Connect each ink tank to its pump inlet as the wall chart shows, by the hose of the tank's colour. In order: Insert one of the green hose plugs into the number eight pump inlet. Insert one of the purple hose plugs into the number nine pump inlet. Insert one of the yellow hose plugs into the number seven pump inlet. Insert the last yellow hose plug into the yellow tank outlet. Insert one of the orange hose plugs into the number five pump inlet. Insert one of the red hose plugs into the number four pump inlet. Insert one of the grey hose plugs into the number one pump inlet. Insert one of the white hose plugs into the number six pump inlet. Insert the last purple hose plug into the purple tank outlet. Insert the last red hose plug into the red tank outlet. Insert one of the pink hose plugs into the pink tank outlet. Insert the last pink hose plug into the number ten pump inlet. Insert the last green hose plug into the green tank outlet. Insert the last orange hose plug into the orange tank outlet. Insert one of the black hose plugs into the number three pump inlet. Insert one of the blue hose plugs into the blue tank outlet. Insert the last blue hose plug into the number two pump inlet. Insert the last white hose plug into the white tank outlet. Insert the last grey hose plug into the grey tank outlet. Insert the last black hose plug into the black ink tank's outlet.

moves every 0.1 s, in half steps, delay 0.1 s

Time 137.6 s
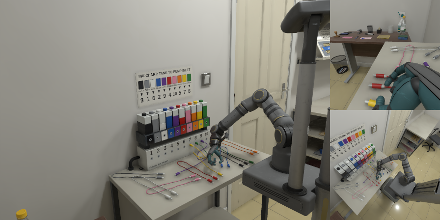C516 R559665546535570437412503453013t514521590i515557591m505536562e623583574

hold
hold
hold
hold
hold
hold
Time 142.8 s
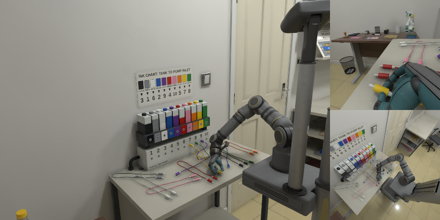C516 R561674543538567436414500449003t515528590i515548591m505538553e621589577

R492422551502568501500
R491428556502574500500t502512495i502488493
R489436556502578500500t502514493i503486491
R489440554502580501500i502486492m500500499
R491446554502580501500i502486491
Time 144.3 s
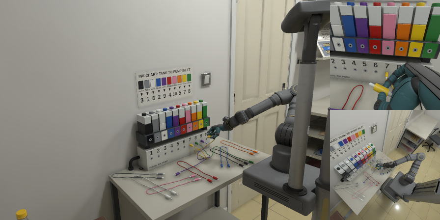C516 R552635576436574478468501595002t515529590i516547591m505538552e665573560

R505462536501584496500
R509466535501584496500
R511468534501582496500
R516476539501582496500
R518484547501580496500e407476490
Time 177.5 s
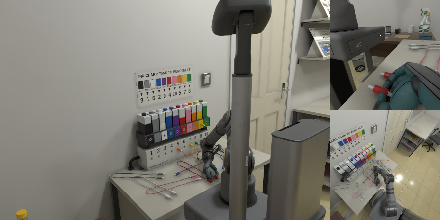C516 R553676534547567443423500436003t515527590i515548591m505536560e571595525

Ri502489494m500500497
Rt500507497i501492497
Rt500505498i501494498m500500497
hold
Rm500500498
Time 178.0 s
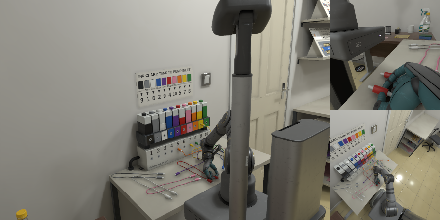C516 R553676534547567443423500436002t515527590i515548592m505536556e571595525

Rm500501498
hold
hold
R499474502503506497500t501507497i501493496
R495448505508512492500t501509496i502491495
R486428512520528483500
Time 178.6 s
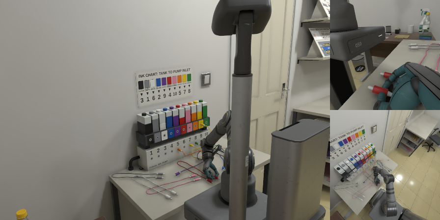C516 R553675534547567443422501437003t515527590i516548592m505537553e571594525

R480428517531544474500t501511495i501489494
R475440523536558470500
R475454523538566470500
R473466525536570472500t503514492i497488492
R473474525535572475500t504513493i497489493
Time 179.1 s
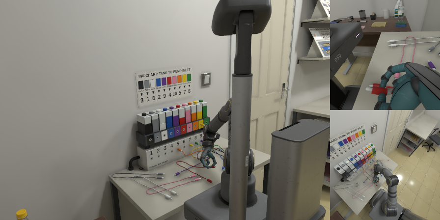C516 R548661538541572443409527469003t513527591i521546592m505537553e572576516

R474480527532574480500t505514492i498488492
R473482525531576482500t504516491i501486491
R473484525530578486500t503518490i503484490
R473486525528578489500t503520489i504483488
R474490527527578493500t503521487i504481486
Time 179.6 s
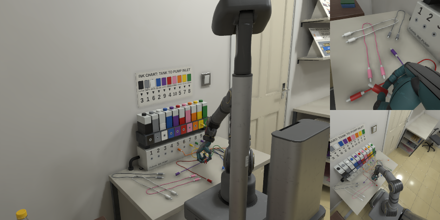C516 R541657544520581444415543532002t515528590i515547592m505537553e570562503

R472490528524580496500t503522486i505480484
R470492528521580501500
R468494529519582503500
R468496529520582507500
R466498529519580510500
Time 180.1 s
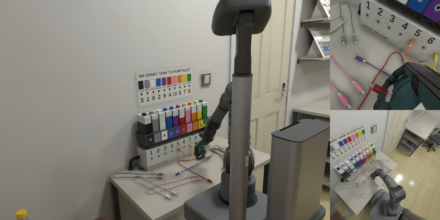C516 R534655550490589456453535581002t515528591i515547592m505537553e565554492

R466500529519580512500
R464502530520578514500
R469504524517568512500
R472504521513558511500
R476504518511550510500
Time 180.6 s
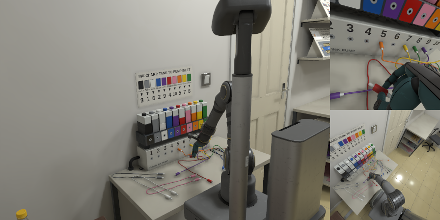C516 R526655557463592484508520598002t515528591i515547592m505537553e559552487

R474506519513548509500
R472506519515550509500
R470508522516552508500t503520487i505481486
R464508528521558509500t503521486i505480484
R456512538527564510500
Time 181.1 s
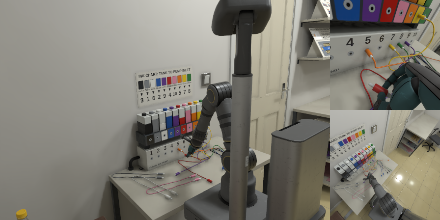C516 R520656562455589507541514590002t515528591i515547592m505537553e545553485

R446516547529564509500
R439518554531556507500e408560519
R444520555524542504500
R453518551516526504500
R468512537507512502500
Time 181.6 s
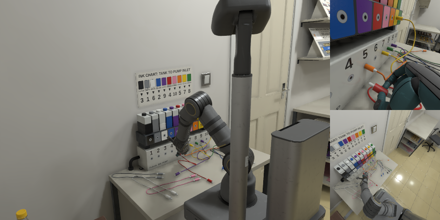C516 R508659574462580547578501562002t515528591i515547592m505537553e524563487

R483504521
hold
Rt502517489i504483487m500501499
Rt502513493i503486491
Rt501510495i502489494
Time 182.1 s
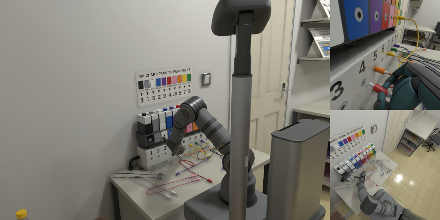C516 R504661579464578551581500558002t515528591i515547592m505538553e521568490

R501504504498502499500
R498510509490506494500i502489493
R495512514488508493500
R492506516
R491500515
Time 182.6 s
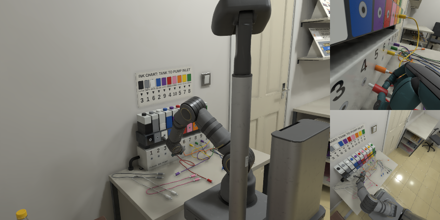C516 R504662580467581549583500556003t515528591i515547592m505538552e521569492

R493494512
R494496510
hold
hold
Rt502513493i503488492m500499501
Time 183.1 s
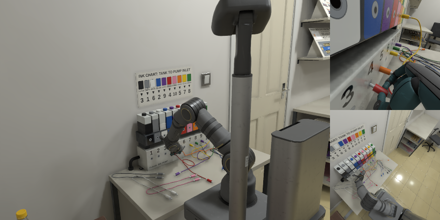C516 R502662582468582548584500555003t515528591i515547592m505538552e521570494

Rt502515492i503486490
Rt503518490i504483488
R500498500t503516491i504484489
R500496500t502515492i503485490
R500494500t502513494i503487492
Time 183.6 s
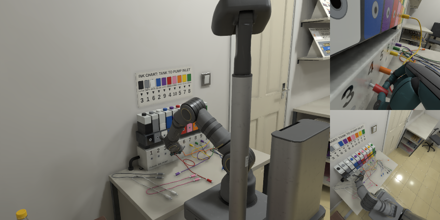C516 R502662582468582548584500555002t515528591i515547592m505537553e521570494

R500492502t501511495i502489493
R500492502t501510495i502490493
R500492500t501509496i502490494
R498494500t501508496i500490494
hold
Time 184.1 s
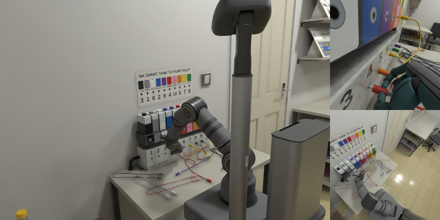C516 R502661582468582548584500555003t515528591i517548592m505537553e522569494

Rt502506497i501492495
Rt501504498i501495497
Ri501494497
Rt501506498
R499498502t502512495i503489493m500500501
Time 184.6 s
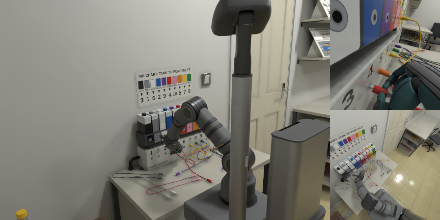C516 R502660582468582548584500555003t515527591i515547592m505537553e522569494

R495500505t503518490i504483488
R490500509t503521487i505481485
R486500512t503522486i505480484
R483500515m500500499
R482500517
